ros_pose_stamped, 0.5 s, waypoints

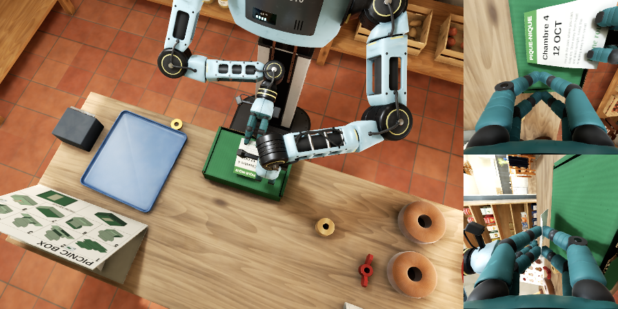R 387 23 1016, 94 3 -34, -34 -1 -94, 0, tips 18 -4 130, 19 7 131, -19 6 130, -19 -6 130. L 459 96 1014, -9 0 -100, -100 -3 9, 0, tips 18 4 131, 19 -7 131, -19 -4 131, -19 7 131. Base. Camera 762 126 1960, -31 -15 -94, -35 94 -3
right_pose: {position: {x: 0.3873, y: 0.0228, z: 1.0165}, orientation: {x: -0.587, y: 0.569, z: -0.400, w: 0.413}}
right_gripper: {position: 0.0000}
right_thumb: {thumb_x: 0.0184, thumb_y: -0.0039, thumb_z: 0.1305}
right_index: {index_x: 0.0186, index_y: 0.0073, index_z: 0.1307}
right_middle: {middle_x: -0.0186, middle_y: 0.0059, middle_z: 0.1302}
right_ring: {ring_x: -0.0186, ring_y: -0.0058, ring_z: 0.1300}
left_pose: {position: {x: 0.4588, y: 0.0961, z: 1.0138}, orientation: {x: 0.716, y: -0.697, z: -0.032, w: 0.030}}
left_gripper: {position: 0.0000}
left_thumb: {thumb_x: 0.0182, thumb_y: 0.0035, thumb_z: 0.1308}
left_index: {index_x: 0.0186, index_y: -0.0071, index_z: 0.1311}
left_middle: {middle_x: -0.0186, middle_y: -0.0039, middle_z: 0.1309}
left_ring: {ring_x: -0.0186, ring_y: 0.0069, ring_z: 0.1309}
base: {forward: 0.0000, left: 0.0000, turn_left: 0.000}

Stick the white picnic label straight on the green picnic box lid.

right_pose: {position: {x: 0.3854, y: 0.0222, z: 0.9965}, orientation: {x: -0.587, y: 0.569, z: -0.400, w: 0.413}}
right_gripper: {position: 0.0003}
right_thumb: {thumb_x: 0.0184, thumb_y: 0.0063, thumb_z: 0.1255}
right_index: {index_x: 0.0186, index_y: -0.0087, index_z: 0.1220}
right_middle: {middle_x: -0.0186, middle_y: -0.0074, middle_z: 0.1235}
right_ring: {ring_x: -0.0186, ring_y: 0.0061, ring_z: 0.1239}
left_pose: {position: {x: 0.4595, y: 0.0942, z: 1.0138}, orientation: {x: 0.716, y: -0.697, z: -0.032, w: 0.030}}
left_thumb: {thumb_x: 0.0182, thumb_y: -0.0056, thumb_z: 0.1261}
left_index: {index_x: 0.0186, index_y: 0.0097, index_z: 0.1222}
left_middle: {middle_x: -0.0186, middle_y: 0.0113, middle_z: 0.1226}
left_ring: {ring_x: -0.0186, ring_y: -0.0090, ring_z: 0.1229}
base: {forward: -0.0001, left: 0.0003, turn_left: 0.000}
